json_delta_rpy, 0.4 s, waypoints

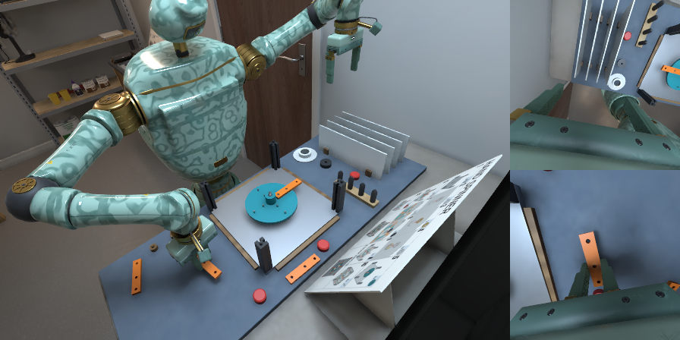R 477 -260 852, 0 0 -100, 18 -98 0, 21. L 384 393 1109, 0 0 -100, 0 -100 0, 110. Base. Camera 893 -313 1452, -65 40 -65, 62 78 -13

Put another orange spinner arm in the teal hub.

{"right": {"position": {"x": 16.1, "y": 97.9, "z": 62.5}, "rotation": {"roll": 0.0, "pitch": -0.1, "yaw": -4.1}, "grip": 0.00}, "left": {"position": {"x": 0.2, "y": 0.5, "z": -0.3}}}
